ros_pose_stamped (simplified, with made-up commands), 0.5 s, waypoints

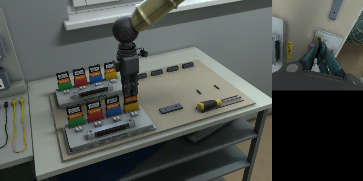R 755 -8 128, 0 0 -100, -95 33 0, 8. Base. Camera 71 503 667, 66 -52 -54, -64 -76 -5
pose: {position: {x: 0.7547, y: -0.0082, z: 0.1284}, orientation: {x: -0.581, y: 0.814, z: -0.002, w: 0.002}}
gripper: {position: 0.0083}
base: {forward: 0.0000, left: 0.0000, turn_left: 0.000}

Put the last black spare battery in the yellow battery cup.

pose: {position: {x: 0.7545, y: -0.0084, z: 0.1164}, orientation: {x: -0.582, y: 0.813, z: -0.001, w: 0.002}}
gripper: {position: 0.0005}
